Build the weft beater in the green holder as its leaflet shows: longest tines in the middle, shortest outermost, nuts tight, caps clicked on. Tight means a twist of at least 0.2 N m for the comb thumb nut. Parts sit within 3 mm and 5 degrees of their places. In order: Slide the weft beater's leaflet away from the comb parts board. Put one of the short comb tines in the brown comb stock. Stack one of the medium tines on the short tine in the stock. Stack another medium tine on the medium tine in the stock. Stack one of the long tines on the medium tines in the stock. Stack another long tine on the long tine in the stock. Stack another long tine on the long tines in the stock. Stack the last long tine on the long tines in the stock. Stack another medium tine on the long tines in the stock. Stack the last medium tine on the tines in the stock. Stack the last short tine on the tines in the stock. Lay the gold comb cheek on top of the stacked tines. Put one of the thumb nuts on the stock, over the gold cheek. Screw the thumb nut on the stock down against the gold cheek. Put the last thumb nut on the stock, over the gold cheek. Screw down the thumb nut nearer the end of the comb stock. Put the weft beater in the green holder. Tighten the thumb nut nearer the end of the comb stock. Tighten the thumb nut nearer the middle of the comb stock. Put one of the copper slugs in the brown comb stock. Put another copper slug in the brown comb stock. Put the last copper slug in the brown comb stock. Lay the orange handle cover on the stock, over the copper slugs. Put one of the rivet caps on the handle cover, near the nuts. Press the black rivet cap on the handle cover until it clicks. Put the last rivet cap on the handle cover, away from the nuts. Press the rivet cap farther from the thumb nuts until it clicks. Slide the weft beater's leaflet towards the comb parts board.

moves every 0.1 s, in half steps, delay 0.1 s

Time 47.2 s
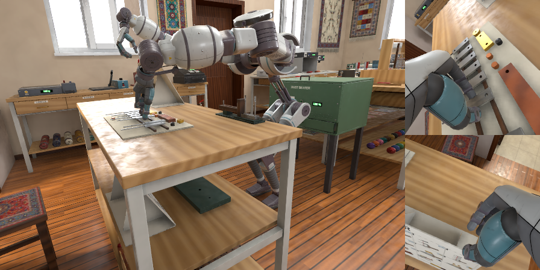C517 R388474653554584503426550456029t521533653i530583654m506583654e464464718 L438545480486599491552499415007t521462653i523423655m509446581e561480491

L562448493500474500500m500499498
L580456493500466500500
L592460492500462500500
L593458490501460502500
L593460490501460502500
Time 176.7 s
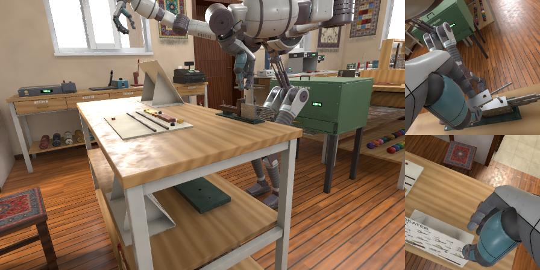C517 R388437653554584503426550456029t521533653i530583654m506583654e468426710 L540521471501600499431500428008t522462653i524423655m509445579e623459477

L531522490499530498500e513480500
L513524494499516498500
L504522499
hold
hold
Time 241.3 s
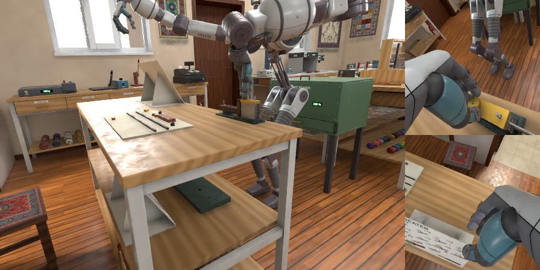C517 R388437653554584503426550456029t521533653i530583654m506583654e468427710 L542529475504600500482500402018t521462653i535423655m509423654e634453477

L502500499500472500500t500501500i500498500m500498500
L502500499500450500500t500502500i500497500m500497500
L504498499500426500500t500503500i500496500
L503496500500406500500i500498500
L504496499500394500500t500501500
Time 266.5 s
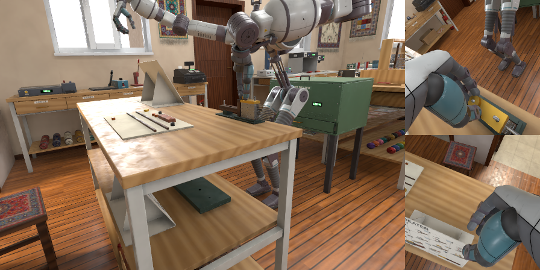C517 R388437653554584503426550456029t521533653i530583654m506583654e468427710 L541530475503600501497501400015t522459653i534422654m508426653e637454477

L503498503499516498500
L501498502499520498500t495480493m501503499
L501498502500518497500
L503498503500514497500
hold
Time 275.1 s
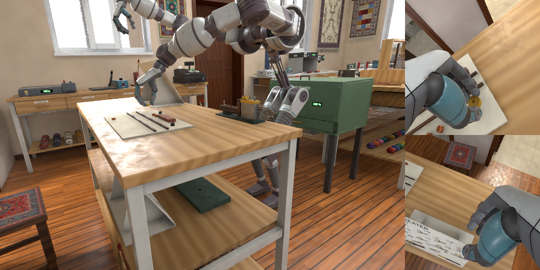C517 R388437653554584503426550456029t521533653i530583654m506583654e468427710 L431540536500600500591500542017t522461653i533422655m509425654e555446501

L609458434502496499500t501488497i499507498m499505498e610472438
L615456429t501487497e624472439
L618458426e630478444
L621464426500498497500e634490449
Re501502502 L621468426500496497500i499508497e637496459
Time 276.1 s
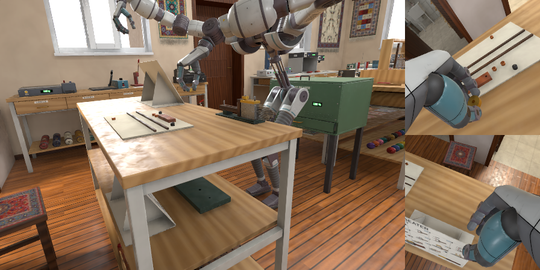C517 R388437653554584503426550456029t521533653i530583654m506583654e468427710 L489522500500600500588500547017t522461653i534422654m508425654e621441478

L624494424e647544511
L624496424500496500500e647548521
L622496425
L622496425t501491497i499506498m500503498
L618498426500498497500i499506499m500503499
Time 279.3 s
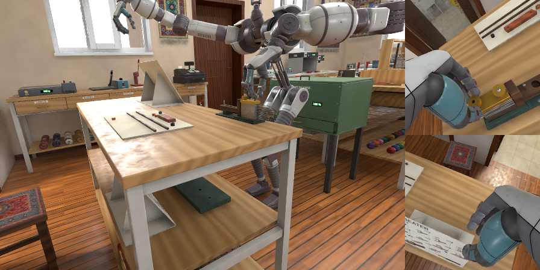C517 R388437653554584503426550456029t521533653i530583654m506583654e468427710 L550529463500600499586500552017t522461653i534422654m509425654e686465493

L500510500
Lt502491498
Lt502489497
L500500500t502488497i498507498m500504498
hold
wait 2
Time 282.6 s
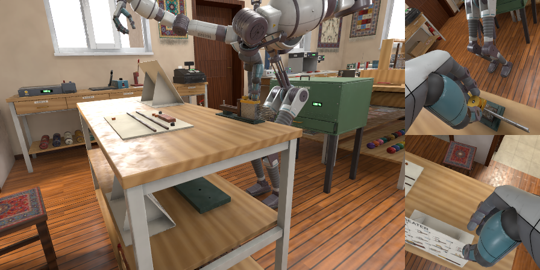C517 R388437653554584503426550456029t521533653i530583654m506583654e468427710 L548530464501600501481501402018t522462653i534422655m509426654e636449478

L503502497499488498500i500499500m500499500
L502500499499468498500t501501500i500499500m500499500
L502498499500446497500t501503500i500497500m500497500
L503498497499420496500t501504500i499497500m500497500
L503496497499402496500t500502500
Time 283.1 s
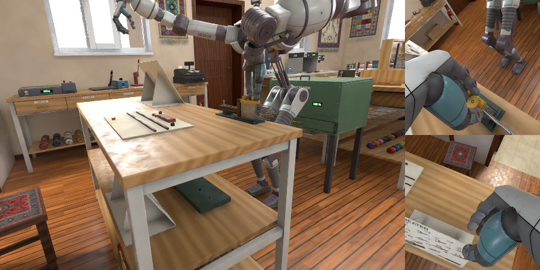C517 R388437653554584503426550456029t521533653i530583654m506583654e468427710 L549530463503600501510500401024t523465653i533419655m509421654e642450478

L503496497502392499500t500499500i500499500
L503496500501392502500
L503498500500398503500t499499500m500498500e613532536
L501496502498404504500t499500500m500498500e603536540
L501496502498412504500
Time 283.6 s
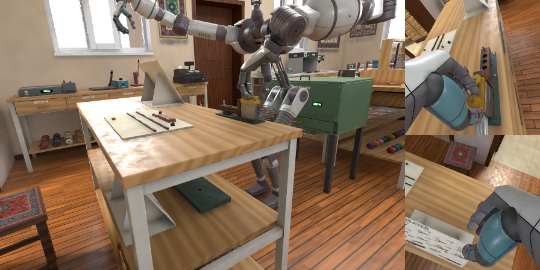C517 R388437653554584503426550456029t521533653i530583654m506583654e468427710 L549530463504600503585498447026t522465653i533417655m509419654e667456484

L501494502498420504500m500499500e571526535
L501496502500426503500t500501500
L500498503500428503500
L500500503498430501500t499501500e535512520
L500498503498432501500
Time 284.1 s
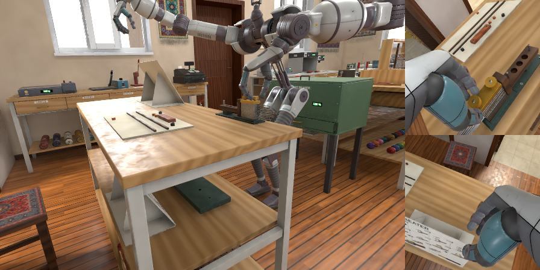C517 R388437653554584503426550456029t521533653i530583654m506583654e468427710 L550529463501600505600499508028t522466653i533417655m509418654e683461491

L498498504498432501500
L500502503497430500500
L498500501497428500500e491502495
L497498503497424500500
L497500503497418500500
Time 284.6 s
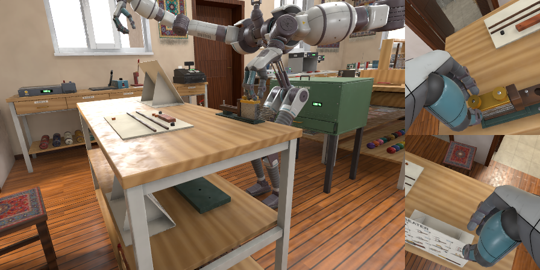C517 R388437653554584503426550456029t521533653i530583654m506583654e468427710 L550530464498600504572499569028t521466653i533417655m509418654e685462493

L497500503497414500500
L497502503497408497500
L497502503497400497500
L497504503497394497500
L495504504497394497500e370462459
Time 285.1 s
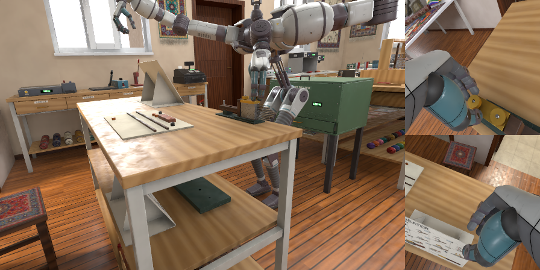C517 R388437653554584503426550456029t521533653i530583654m506583654e468427710 L550530464496600501499499600028t521466653i533417655m509418654e669457485

L494504502499406496500
L496502501499424496500
L498502501499452496500
L500502500
Lt502500501
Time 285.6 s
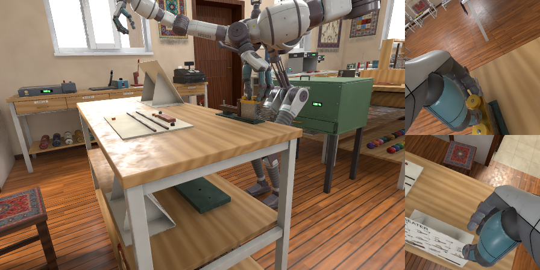C517 R388437653554584503426550456029t521533653i530583654m506583654e468427710 L549531465497600498439499579028t520466653i533417655m509418654e645451479

hold
L499502498i501503499m500501500
L497498497t501496500i501506500m500505500
L495492497499500498500t500494500
Lt500496499i500501500m500501500
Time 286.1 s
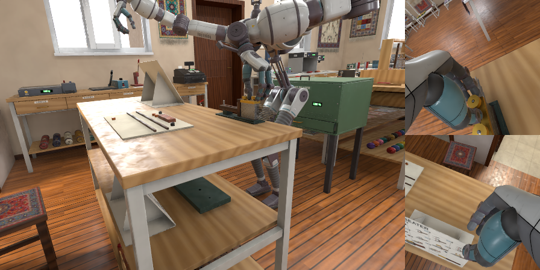C517 R388437653554584503426550456029t521533653i530583654m506583654e468427710 L549530464497600498439500579023t522464654i534421655m509421655e644451478

L499494498499502498500t500494498i499502499m500501499
Lt501491497i499504498m500503498
L500498500500504500500t502489497i499505498m500504498
L500500500500524500500t502489498m500504499
L502498499500548500500i499505499
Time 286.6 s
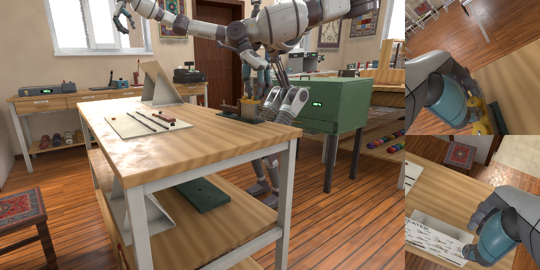C517 R388437653554584503426550456029t521533653i530583654m506583654e468427710 L548529464498600498441501581018t521461653i534422654m509423653e644451478

L504498499501576502500t501490497
L504500499503596503500
L503500497503606503500m500502499
L503498497501606502500e619536544
L503498497500600503500
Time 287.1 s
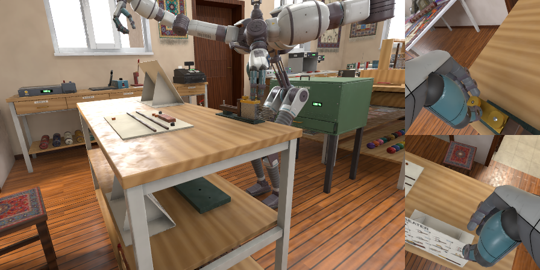C517 R388437653554584503426550456029t521533653i530583654m506583654e468427710 L549530464499600501512499599017t523461653i534423654m509424653e665456483

L500498497501594504500e588536544
L500498497503588503500
L500498497504582505500t498490497
L500500497503576503500
L499500496503570503500
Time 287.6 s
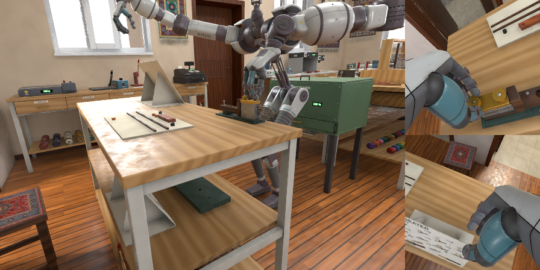C517 R388437653554584503426550456029t521533653i530583654m506583654e468427710 L549529464500600503579498561017t523460652i534422655m509424653e683462492

L499498496503570503500
L499498496503568503500
L497500497503568503500
L497500497501570502500
L496500495503572500500
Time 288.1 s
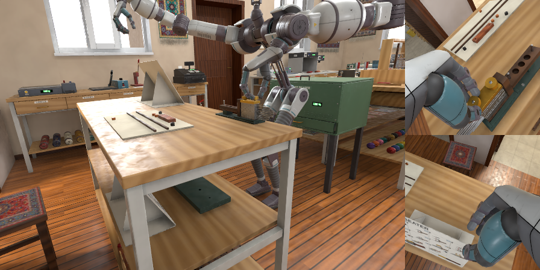C517 R388437653554584503426550456029t521533653i530583654m506583654e468427710 L549530463501600503600499505016t522460652i534422655m509423653e683461492

L495500497503574500500t498492498i499506498m500503499
L496500498503582500500
L496500498502590499500
L496500498502598499500
L494500499502604499500
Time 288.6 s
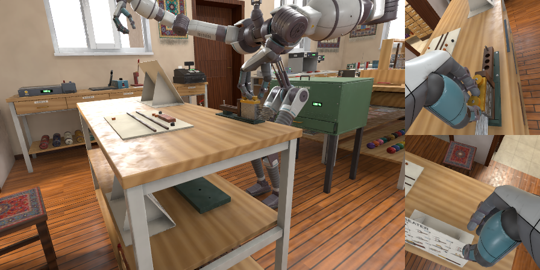C517 R388437653554584503426550456029t521533653i530583654m506583654e468427710 L549530463503600502578499437016t522460652i534422654m509423653e669457485

L494500499503608497500e377474467
L493500501503610497500
L494498502502600499500e391476481
L497500503500582497500
L497498503500554497500
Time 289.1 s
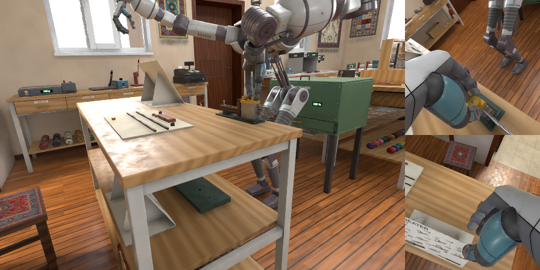C517 R388437653554584503426550456029t521533653i530583654m506583654e468427710 L548530463503600500499500400016t521460652i534422654m509423653e642451478

L498500501500526497500
hold
hold
Lt500492498i499505499
L498498501500498500500t500496499i500502499m500502499
L498498501500496500500t499500500i500500499m500499500
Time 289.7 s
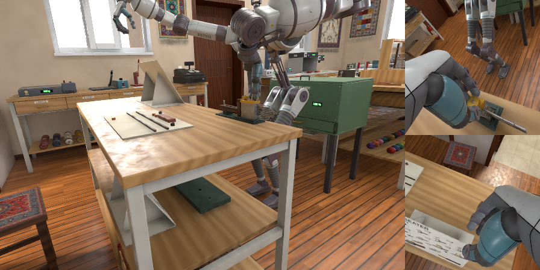C517 R388437653554584503426550456029t521533653i530583654m506583654e468427710 L548530463504600500481500402016t521460652i534422654m509424653e635450477

L498500501500492500500t500501500i500499500
L498500501500488500500m500499500
L500498500500468500500t500501500i500499500m500499500
L500498500500446500500t500501500i500499500m500498500
L503498497500420500500t500502500i500498500m500498500
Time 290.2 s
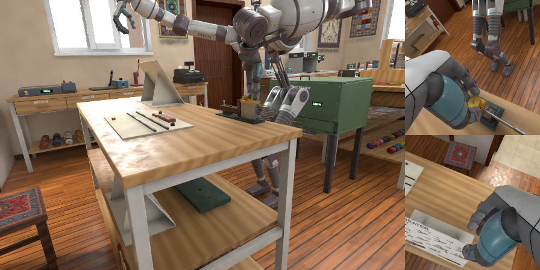C517 R388437653554584503426550456029t521533653i530583654m506583654e468427710 L548529463504600500493500400021t521462653i534420654m509422654e638451478

L503498497500402500500m500498500
L506498498498394501500
L506498501498392501500t500501500m500499500
L504496502500396503500t500502500m500499501
L501496502498402504500m500499501
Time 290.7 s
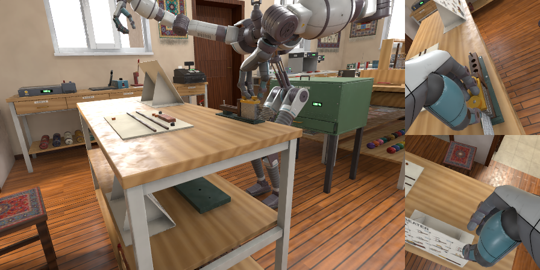C517 R388437653554584503426550456029t521533653i530583654m506583654e468427710 L549529463505600502569498428025t521464653i534418655m509419654e661455482

Re498500501 L501498502498412504500e586524535
L503498503498420504500m500499500
L501498502500424503500
L503502503498428501500
L500500503498432501500
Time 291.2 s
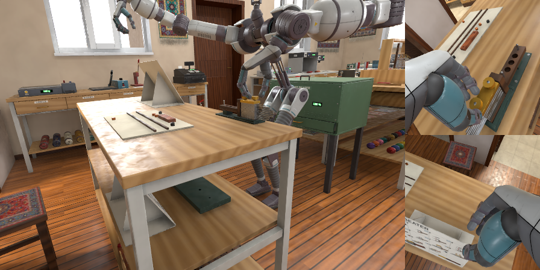C517 R388437653554584503426550456029t521533653i530583654m506583654e468427710 L549528463502600504600498496027t521466653i534418655m509418654e681460490

L500500503498432501500e524508514
L501500502498432501500
L501500502497430500500
L501500502497428500500
L500500503497426500500
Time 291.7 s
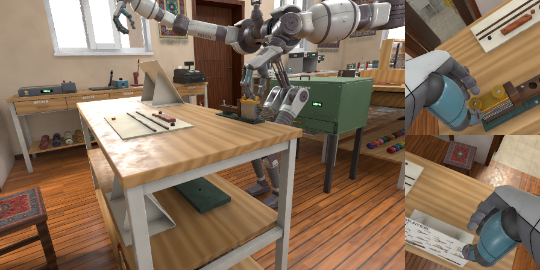C517 R388437653554584503426550456029t521533653i530583654m506583654e468427710 L549528464499600504584498554027t521466653i534418655m509418654e685461492

L500502503496420498500
L500502503497414497500
L498502501497404497500
L497504503497396497500
L497504503497392497500e372474455
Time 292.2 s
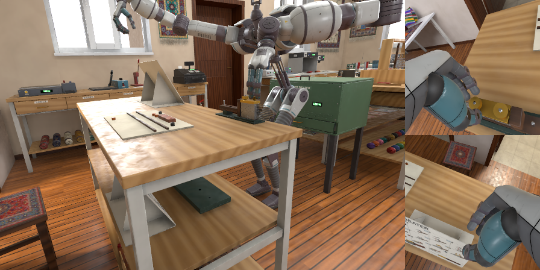C517 R388437653554584503426550456029t521533653i530583654m506583654e468427710 L549528464496600502525499597027t521466653i534418655m509418654e673458487

L497504503499392496500
L497502500498392494500e371472469
L498504501499396493500
L496500501498410494500e405482485
L498502501499428496500
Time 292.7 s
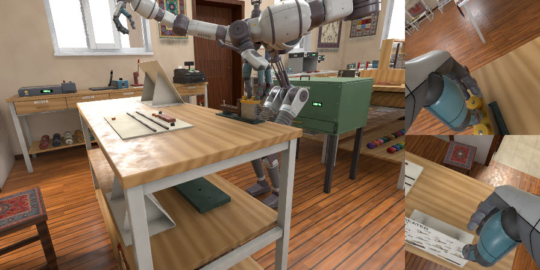C517 R388437653554584503426550456029t521533653i530583654m506583654e468427710 L548529464496600498436499577027t521466653i534418655m509418654e644452478

L500500500499458496500
L500498500502484496500
L501500502
hold
hold
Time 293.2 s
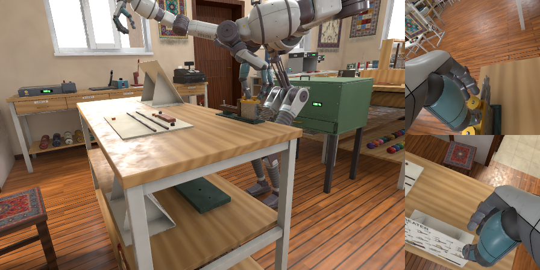C517 R388437653554584503426550456029t521533653i530583654m506583654e468427710 L548529464499600497414501551027t521466653i534418655m509418654e634451477

L500500500500500500500
L500502500t501497500i499503500m500503500
L500502500500502503500t501496500i499505500m500505500
Li500505500m500505500
L501502502t500501500i501500500m500501500
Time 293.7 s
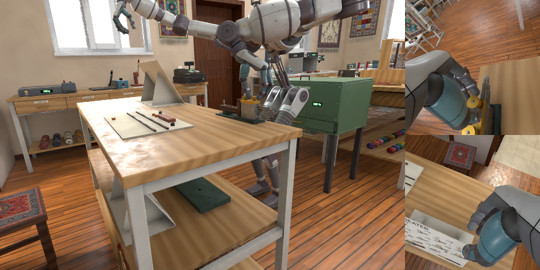C517 R388437653554584503426550456029t521533653i530583654m506583654e468427710 L548530464498600497414500552021t521463653i533421655m509421655e635451477

L500502500500502500500t500497499i500501499m500501499
L500502500500504500500t501493498i499503498m500503498
L500500500500516500500t501490498i499505499m500504498
L500500500500540500500
L503498500500568500500i499505499m500504499
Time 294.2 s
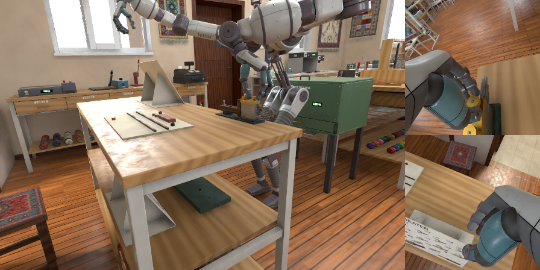C517 R388437653554584503426550456029t521533653i530583654m506583654e468427710 L548530464498600497417500556019t522461652i534422654m509422654e636451477

L503500500501590502500t500491498i499506499m500505499
L504500499501602502500
L503500497500608503500i499506498
L502500499500594503500
L500500500500482500500
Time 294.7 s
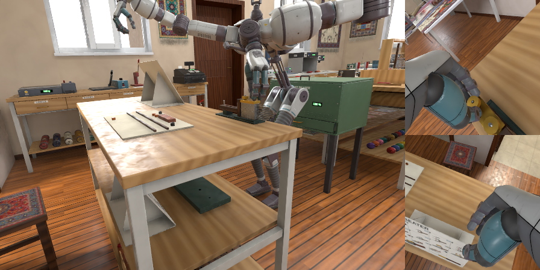C517 R388437653554584503426550456029t521533653i530583654m506583654e468427710 L549530464498600500489500599018t521461653i533423654m509423654e658455481

hold
hold
Lt502491498
hold
Lt502493498i500503499m500503499
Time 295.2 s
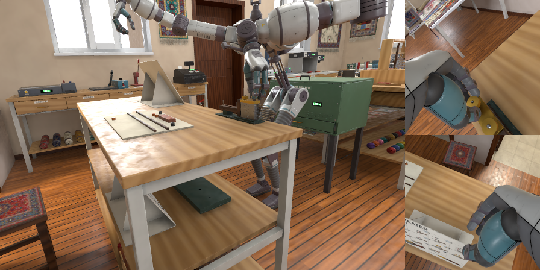C517 R387437653555584503426550456030t521533653i530583654m506583654e468427710 L549530464498600500473500596017t520461653i533423654m509423654e656455481

L500500500500498500500t500497500i500501500m500501500
L500500500500496500500t499500500i499500500m500499500
L500500500500492500500i499499500
L503500500500486500500t500501500i500499500m500499500
L501500502500466500500i500499500m500499500
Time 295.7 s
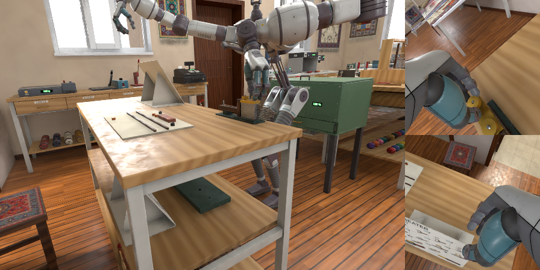C517 R388437653554584503426550456030t521533653i530583654m506583654e468427710 L549530464498600500469500595020t520462653i533422654m509422654e655455480

L500500500500442500500t500503500i500498500m500497500e440490487
L497500500500416500500t500502499i500498499
L494498499499398498500e406486487
L496498501499388498500t501501500i500499500m500499500
L496498498500396497500m500499500
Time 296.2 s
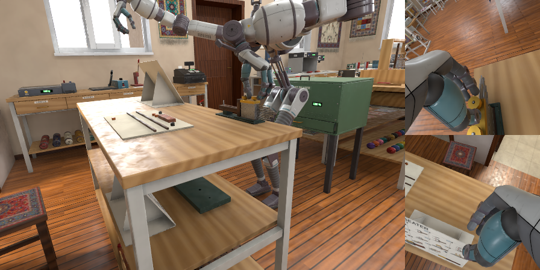C517 R388437653554584503426550456030t521533653i530583654m506583654e468427710 L549529464497600498417499556025t520465652i534419654m509419654e640453478

L499500496502434496500t501501501i500499501m500499500
L499500496503474497500
hold
L501500502500500500500t501500500
L500498500
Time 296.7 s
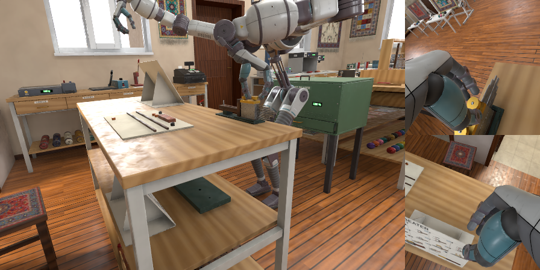C517 R388437653554584503426550456030t521533653i530583654m506583654e468427710 L549529464499600498402499520028t521466653i534418655m509418654e630454477

hold
Lt500498500i500502500m500502500
L498502501t500495500i500505500m500505500
L497504503499502498500t500495500i500505500
Li500501500m500501500
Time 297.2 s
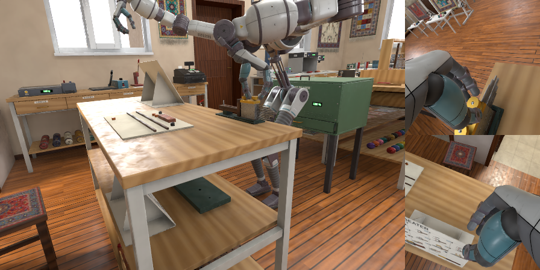C517 R388437653554584503426550456030t521533653i530583654m506583654e468427710 L548529464499600498402500520023t521464653i534420655m509420654e630454477

L500502503500502500500t500494498i499502499m500501499
L500502503500502500500t501491497i499504498m500503498
L500500500500508500500t501490497i499505498m500504498
L501500502500530500500i499506499m500505499
L503500500498558501500e533492502
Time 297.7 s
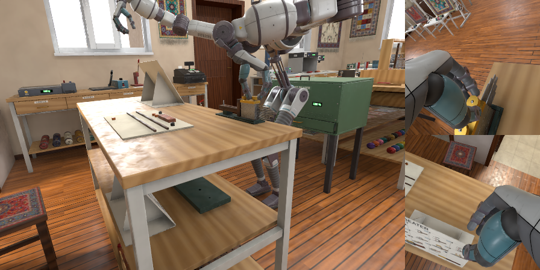C517 R388437653554584503426550456030t521533653i530583654m506583654e468427710 L548530464500600497403500525017t522460653i533422654m509423653e630454477

L503500500500586503500t500491498
L503500500501606502500
L504500499501614502500
L504500499500616503500
L504500499500618503500
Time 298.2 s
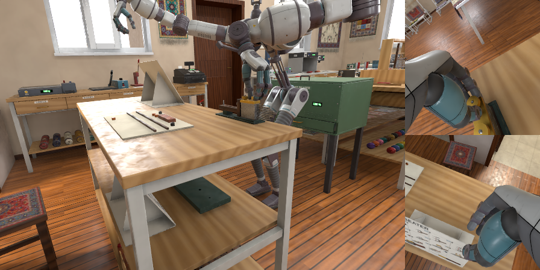C517 R388437653554584503426550456030t521533653i530583654m506583654e468427710 L548530464498600499446500584017t522460653i533423655m509423654e646454479

L503500497500616503500t499492498i500504499m500502499
L503500497501610504500i500503499e621518546
L503500497501602504500t499493498
L500500497501594504500e586518541
L499500496501586504500
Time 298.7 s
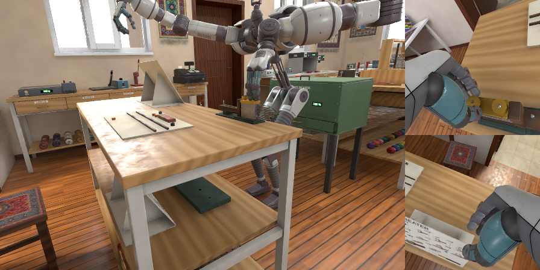C517 R388437653554584503426550456030t521533653i530583654m506583654e468427710 L549530464499600501548499588017t522460653i534423654m509423654e676458488

L500500497504580505500i499504499
Re500500500 L500500497505574503500t499491498m500503499e523480512
L499500496503568503500
L499500496503564503500t499491497
L499500496503564503500t499492498
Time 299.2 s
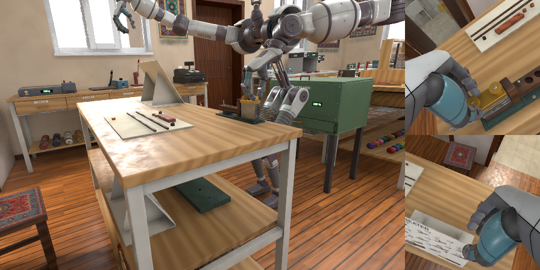C517 R388436653554584503426550456030t521533653i530583654m506583654e468427709 L549530464500600503590499543017t522460653i534423654m509423654e685457492

L496500495503564500500t499493498
L496500495503566500500
L496500495503566500500
L497500497503572500500
L496500498503580500500
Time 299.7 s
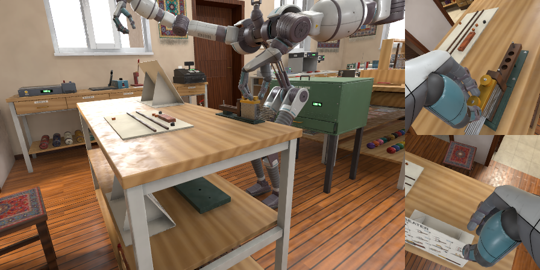C517 R388437653554584503426550456030t521533653i530583654m506583654e468428709 L549530463501600503599500486017t522460653i534423654m509424654e679456489

L495500497503588500500
L495500497502598499500
L494500499503610497500
L493500501503616497500e370498465
L493500501502616496500
